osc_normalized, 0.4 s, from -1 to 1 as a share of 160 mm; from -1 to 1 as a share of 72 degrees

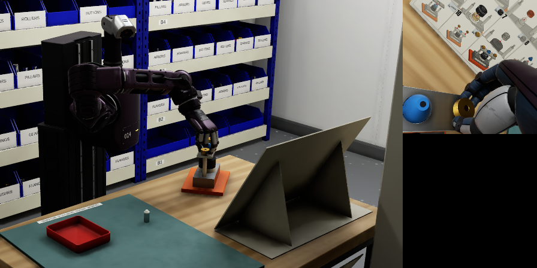R 488 -230 125, 0 0 -100, 96 -28 0, 19, tips 13 22 104, 20 55 105, 5 53 105, -8 34 53, -17 33 48. Base. Camera 1176 -1876 759, -37 87 -31, 91 40 4

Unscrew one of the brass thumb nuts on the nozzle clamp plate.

[0.001, -0.001, 0.006, -0.001, 0.003, 0.648, 0.90, -0.004, 0.027, -0.009, 0.000, -0.008, -0.001, -0.003, -0.008, -0.008, 0.001, -0.001, -0.018, -0.003, 0.000, -0.017, 0.000, 0.000, 0.000]
